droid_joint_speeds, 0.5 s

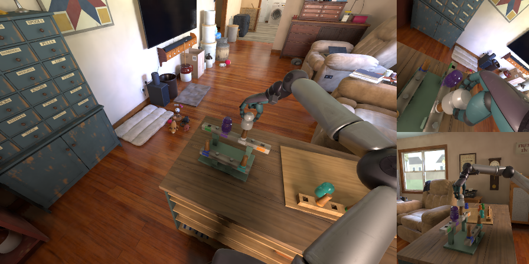R joints 20 55 72 57 -25 68 -46, 640 207 286, 0 1 -100, 25 97 1, 41, tips 15 20 124, 23 75 125, 6 75 125, -10 43 56, -22 42 51. Torso joints 625. Base. Camera 19 188 735, 66 30 -69, 41 -91 0

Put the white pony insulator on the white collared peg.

[0.05, 0.07, 0.02, 0.12, -0.05, -0.11, 0.00, 0.73, -0.004, 0.000, 0.000, 0.000, 0.000, 0.000, 0.000, 0.000, 0.000, 0.000, 0.000, 0.000, 0.000, 0.000, 0.000, 0.000, 0.000, 0.000, 0.000]
